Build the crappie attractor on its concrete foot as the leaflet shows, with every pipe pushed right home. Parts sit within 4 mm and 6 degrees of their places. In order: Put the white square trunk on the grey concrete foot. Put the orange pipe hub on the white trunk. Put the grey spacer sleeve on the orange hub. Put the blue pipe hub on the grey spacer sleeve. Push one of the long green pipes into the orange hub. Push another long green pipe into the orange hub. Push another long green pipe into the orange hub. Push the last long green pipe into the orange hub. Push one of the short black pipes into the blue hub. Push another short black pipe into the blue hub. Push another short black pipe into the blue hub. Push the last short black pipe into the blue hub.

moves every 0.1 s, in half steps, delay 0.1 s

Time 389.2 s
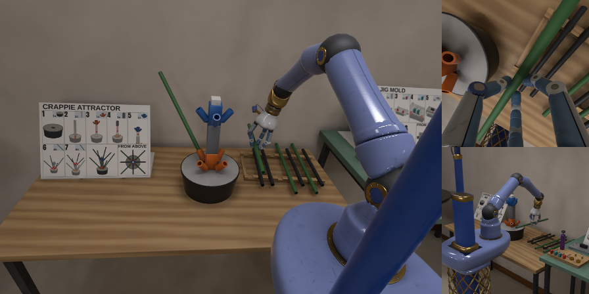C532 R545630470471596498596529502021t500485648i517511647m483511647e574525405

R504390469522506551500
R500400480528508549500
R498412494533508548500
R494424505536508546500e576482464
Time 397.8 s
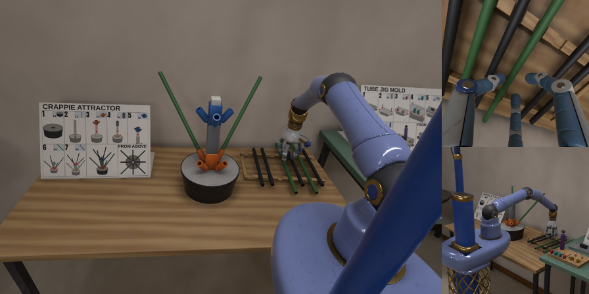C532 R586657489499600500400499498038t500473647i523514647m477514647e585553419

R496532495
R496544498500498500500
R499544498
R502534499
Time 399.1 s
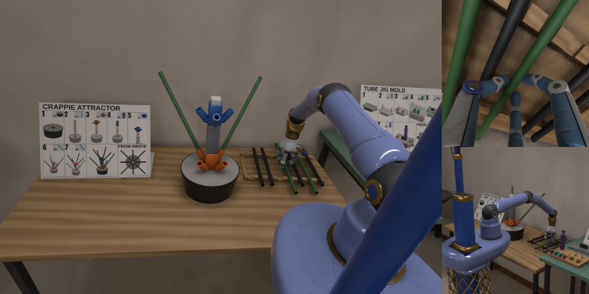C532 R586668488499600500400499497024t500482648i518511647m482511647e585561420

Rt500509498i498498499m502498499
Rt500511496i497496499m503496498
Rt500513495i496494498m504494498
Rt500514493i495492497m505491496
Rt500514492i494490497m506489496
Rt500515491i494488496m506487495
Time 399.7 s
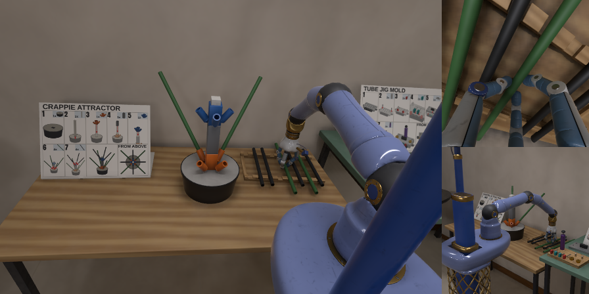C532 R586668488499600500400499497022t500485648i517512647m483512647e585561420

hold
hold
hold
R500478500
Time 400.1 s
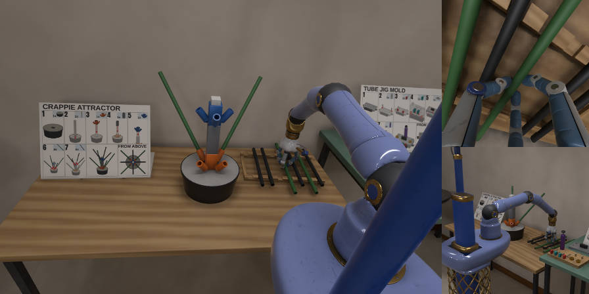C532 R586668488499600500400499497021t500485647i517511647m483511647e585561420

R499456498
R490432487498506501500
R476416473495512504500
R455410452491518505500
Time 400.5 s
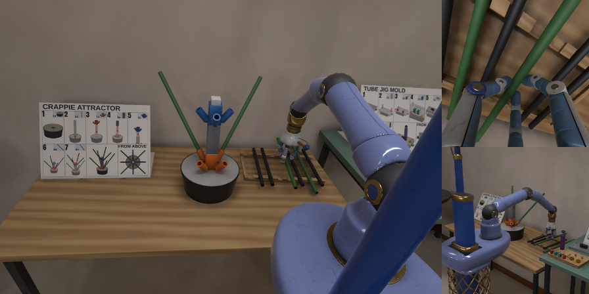C532 R585658487499600499400499500021t500485647i517511647m483511647e584553419

R436414431485526507500
R427424420483530511500
R425428417483532514500
R422430416483534514500e477428454
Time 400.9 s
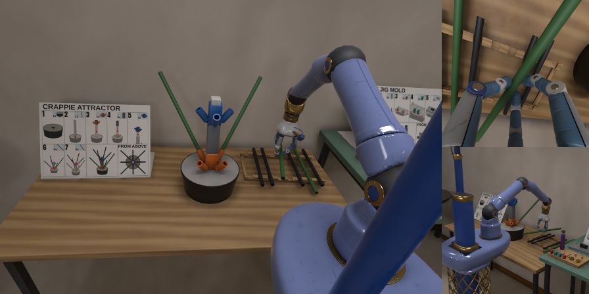C532 R570639470490599491403493522021t500485647i517511647m483511647e579530409

R418430414482534516500e481430449
R418432414485534520500
R419434416487534523500
R416436416487532525500
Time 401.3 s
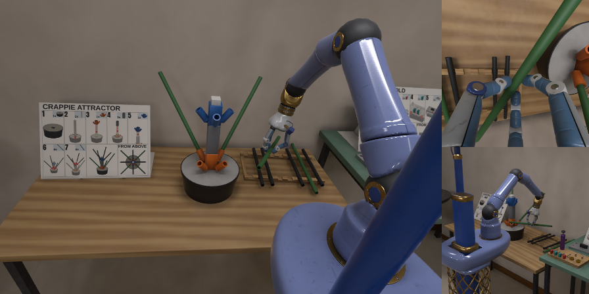C532 R553625452475596486413484546021t500485647i517511647m483511647e577515397

R415436417488532527500
R413436418489532529500
R412438419489532531500
R407442420490532533500
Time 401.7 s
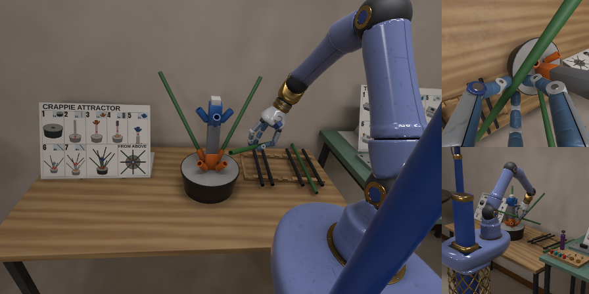C532 R536613438457589488427474563021t500485647i517511647m483510647e578506387

R406444421491532535500
R404446425491530535500
R399448429491528535500
R391454435491524535500
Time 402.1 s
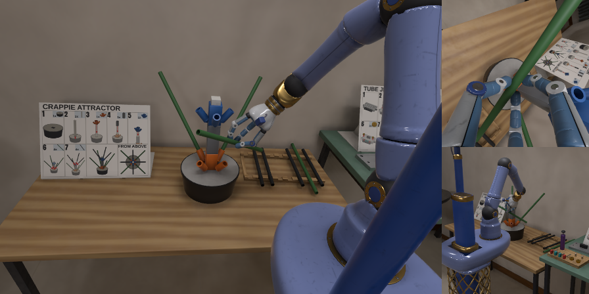C532 R513600420433574496454463580021t500485647i517511647m483510647e580496371

R386460442493522536500
R386468455496518536500e478500494
R385476466497516535500
R386484477499512534500
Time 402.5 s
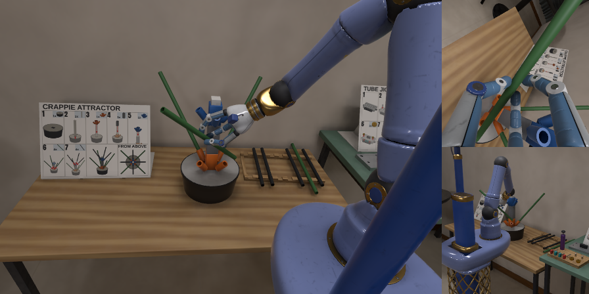C532 R492593411419558503473458586021t500485647i517511647m483510647e578495368

R395492488501510530500
R419504500501506524500
R442512507502504519500
R474518513501502512500
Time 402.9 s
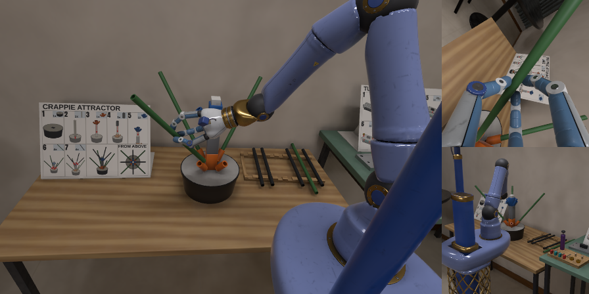C532 R471593409409541508487454588021t500485647i517511647m483510647e569501377

R498522514
hold
R502504503
hold
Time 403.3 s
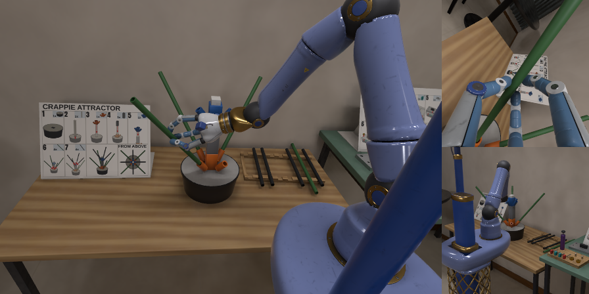C532 R471596411408539508488453588021t500485647i517511647m483510647e567504381

hold
R498502504
R496504508
R497504510
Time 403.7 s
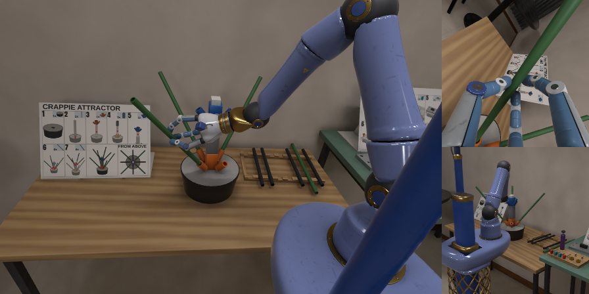C532 R471596412408539508488453588021t500485647i517511647m483510647e567504381

R499502508
R502506506
R505510506
R506512508
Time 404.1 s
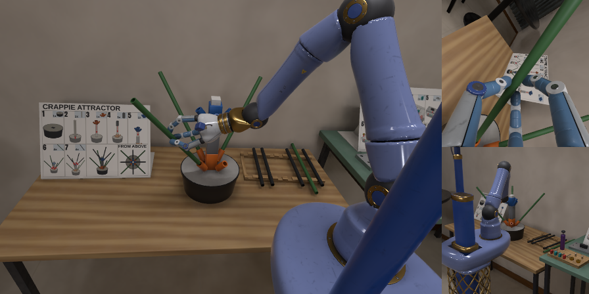C532 R471598414408539508488453588021t500485647i517511647m483510647e567506383

R509512508
R512518509501500502500
R514524512
R517530515501498502500
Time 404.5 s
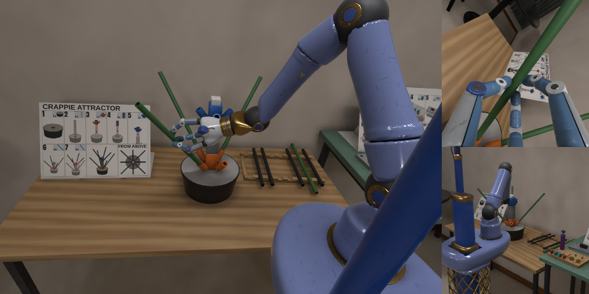C532 R473602416408539509488453587021t500485647i517511647m483510647e566508386

R518530516501498502500
R514526515501498502500
R509518511
R505512506
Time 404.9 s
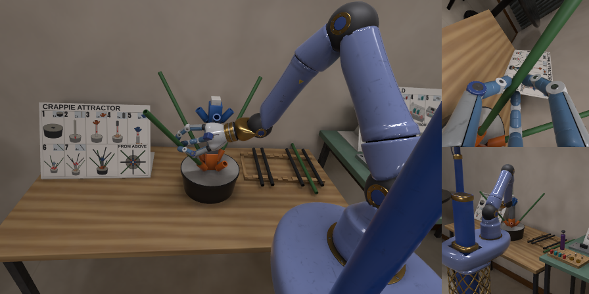C532 R476607419408538508487452587021t500485647i517511647m483510647e566512391

R505508503
hold
R502504503
hold
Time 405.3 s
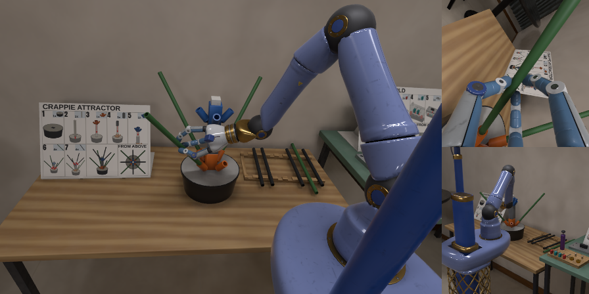C532 R476608419408538507487452587021t500484647i517511647m483510646e566513392

hold
R499506498t500502499i499499499m500499500
R496510495t500501500i500499500m500499500
Rt500499500i501500500m499500500
Ri501500500m498500500
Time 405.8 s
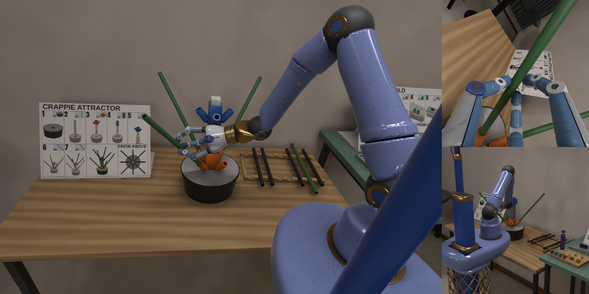C532 R476609418408538508488452587023t500483648i518511648m484511647e565513392

Rt500499499i501501500m497500500
Rt500498499i502501499m496500500
Rt500493499i505502499m493502500
Rt500490500i506503499m490503500
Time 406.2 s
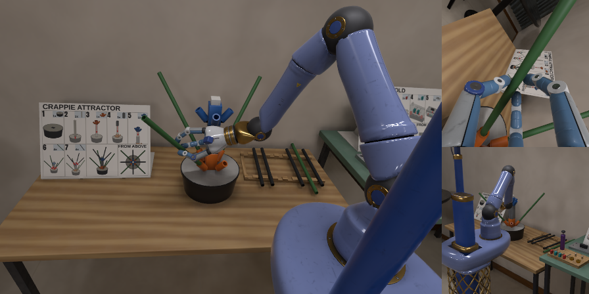C532 R476609419408538508488452587027t500481647i519512647m481512646e565513392

Rt500493500i504501500m493503500
Ri501500500m498501500
R509496498m502499500
R525490496
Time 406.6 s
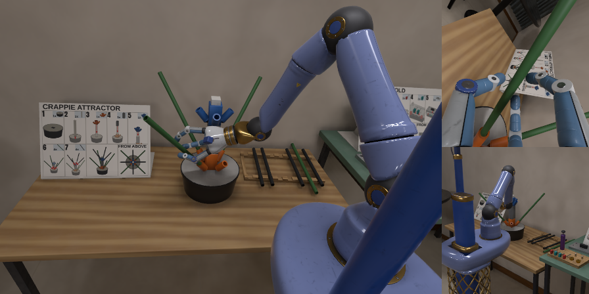C532 R476609418408538508488452587041t500473647i524514647m474515646e565513392

R550482499502500499500
R579478504502498496500
R599486514504494489500
R612504527507488479500
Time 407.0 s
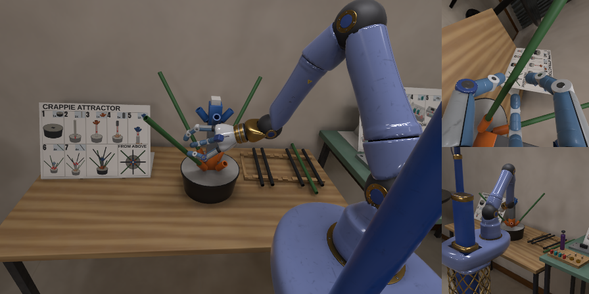C532 R488606419409540508486451586038t500473647i523514647m476513646e573507388

R615520540509482470500
R613530551510480467500
R610536556510480464500
R610540559510478464500
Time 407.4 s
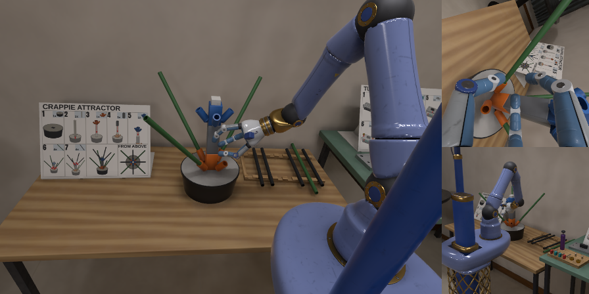C532 R512611427418557501466450580038t500473647i523513647m476513646e580506387

R608540563510476464500
R605540566509476465500
R603540567510476467500
R604540568510474467500
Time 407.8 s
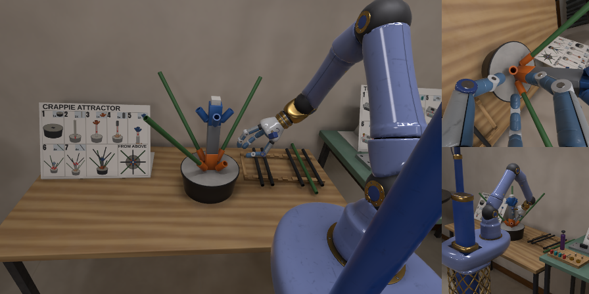C532 R532618438432573494445455570038t500473647i523513647m476513646e581509391

R603540570510472467500
R601542571511472469500
R600542569511472469500
R601542571512472470500e495552542
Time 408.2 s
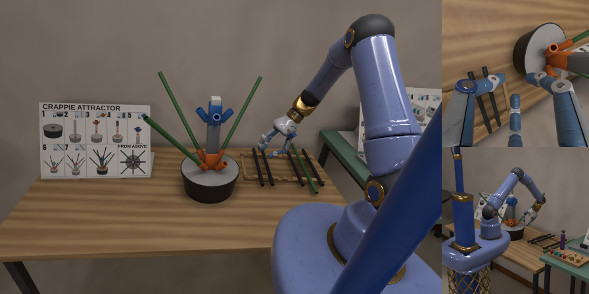C532 R556628454453588488422466552038t500473647i523513647m476513646e582520402

R601542571513470472500
R598544570513470472500
R598544570515470473500
R598544570516470475500
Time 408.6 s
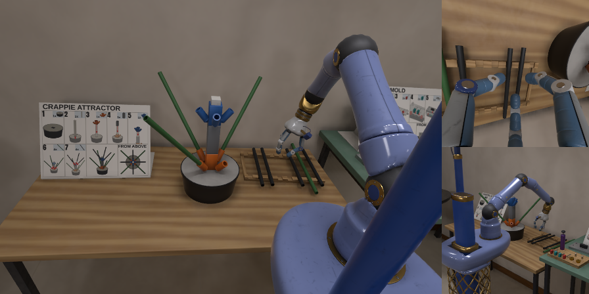C532 R577637468474596488407479532038t500473647i523513647m476513646e584532411

R599546572517470476500
R598546573517470476500
R589548568516472478500
R574550556514476482500
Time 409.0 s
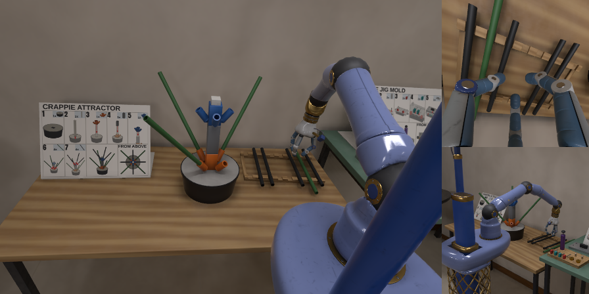C532 R598647483491599494401492509038t500473647i523513647m476513646e589548417

R555548541511482489500
R531542524508490494500
R510530510505496496500
R500516503
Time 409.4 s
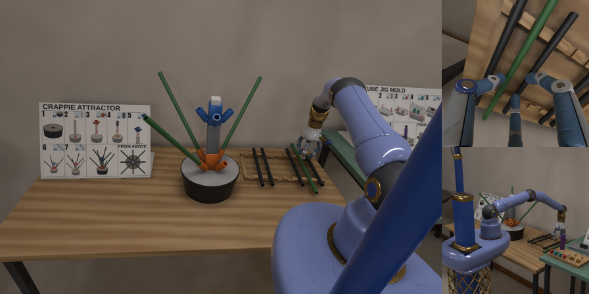C532 R608656490499600499400499498038t500473647i523513647m476513646e593557420

hold
hold
hold
R500514500
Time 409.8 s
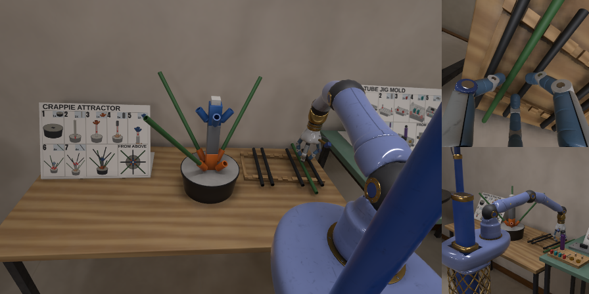C532 R608657491499600500400499498038t500473647i523513647m476513646e592558420

R497532500
R497544500
R499544498e497534505
R503534500e498530504
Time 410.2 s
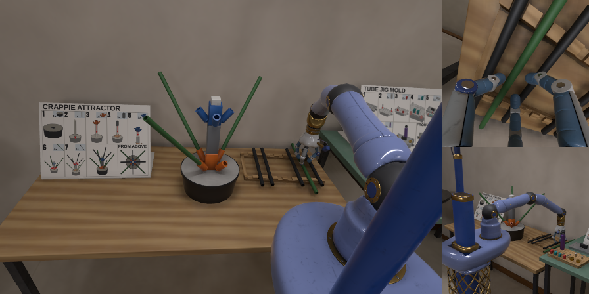C532 R607663490499600500400499498038t500473647i523513647m476513646e593562420

R503522500
R504510499
hold
hold
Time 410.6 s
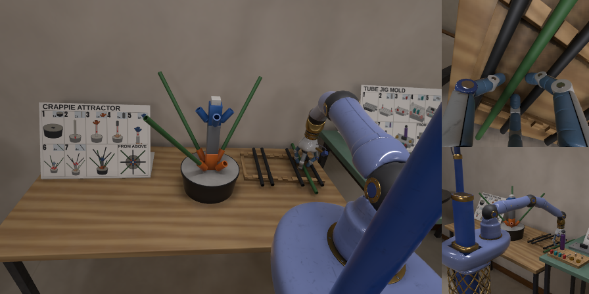C532 R608668490499600500400499498038t500473647i523513647m476513646e593566421

hold
Rt500511501i493496500m507496500
hold
Rt500512500
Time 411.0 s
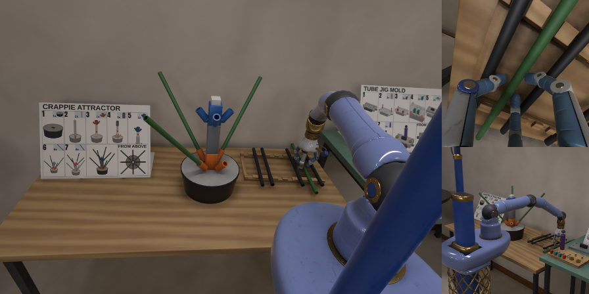C532 R608668490499600500400499498027t500480648i519511647m480511647e592566421

hold
Rt500510497i497498499m504497499
Rt500512495i496496498m505496499
Rt500514494i495494498m507494499
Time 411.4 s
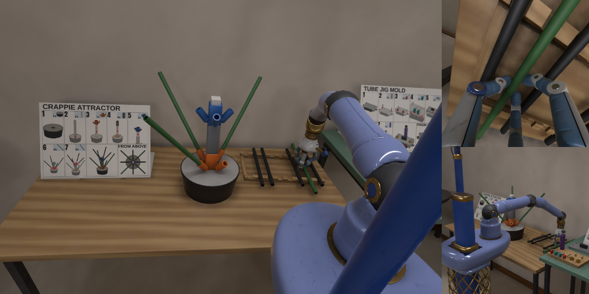C532 R608668490499600500400499498023t500485648i517512647m482512647e592566421

Rt500515492i495492497m507491497
Rt500515491i494490496m507489496
Rt500515490i493488495m507487494
hold
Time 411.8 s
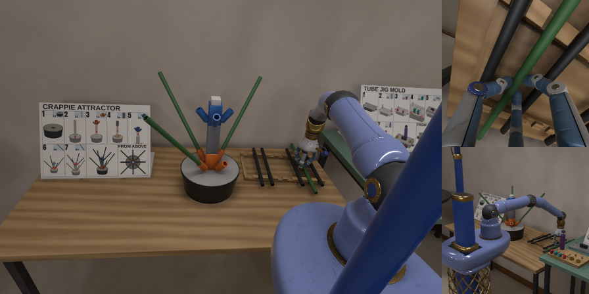C532 R608668490499600500400499498021t500486646i517512647m484512648e592566421

hold
R500480500
R499458498498500501500
R489436489495502507500
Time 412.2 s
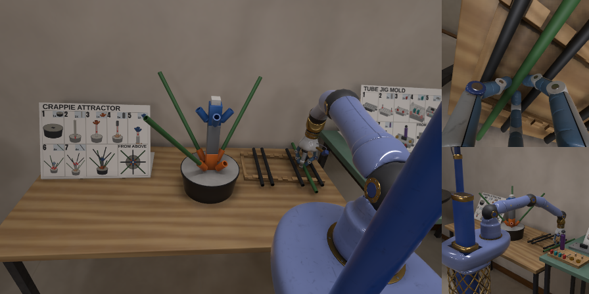C532 R608664490499600500400499498021t500485646i517511647m484511647e592563420

R476426476487504513500
R457420455476506524500
R439424438467510536500
R428432427461512541500
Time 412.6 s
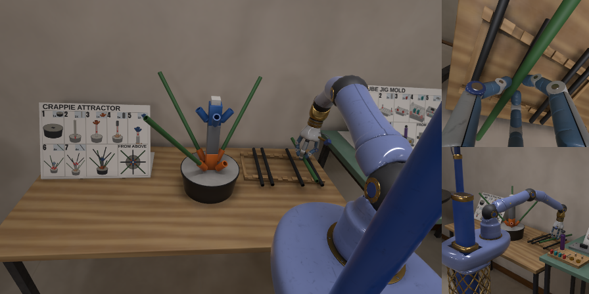C532 R599648481483598486401483504021t500485646i517511647m484511647e594552418

R425436424458510543500
R421438422456508544500
R418438422456508544500e510494497
R417438423458506543500
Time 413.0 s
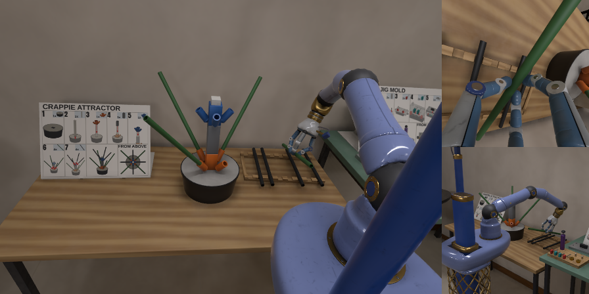C532 R585637467458584465409461517021t500485646i517511647m484511647e597549417

R417436423458504540500
R418434422458504540500
R420432423460504539500
R422432424461502538500
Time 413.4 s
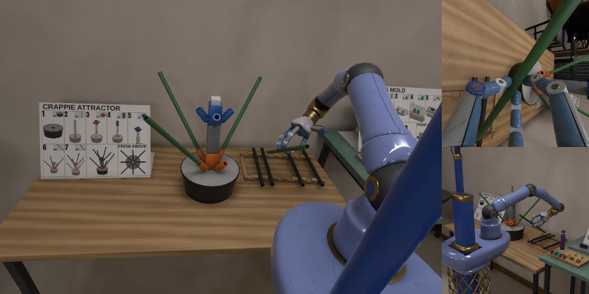C532 R565621449435552445425444535021t500485646i517511647m484511647e598543415

R423430421461500535500
R427428420461498535500
R433428420461498535500
R441432422463496537500e514488492
